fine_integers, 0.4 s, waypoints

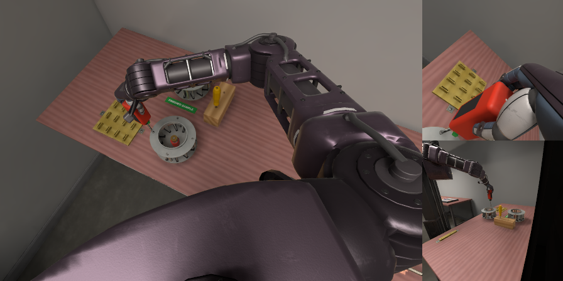R 486 87 282, 4 -1 -100, 75 66 2, 36, tips 14 14 104, 18 62 105, 3 63 105, -10 61 102, -23 59 92. Base. Head -20 67. Camera 104 -21 787, 37 -13 -92, -34 -94 0
48560,8733,28192,12776,28206,93,3595,1365,1425,10439,1803,6248,10513,325,6310,10456,-1003,6116,10190,-2277,5893,9175,0,0,0,-3444,11686

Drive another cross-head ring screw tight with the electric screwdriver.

48612,8566,27578,12968,28200,63,2053,1644,5024,9132,1613,4248,9914,297,5347,10235,-903,5657,10114,-2265,5881,9173,0,-5,0,-3443,11685
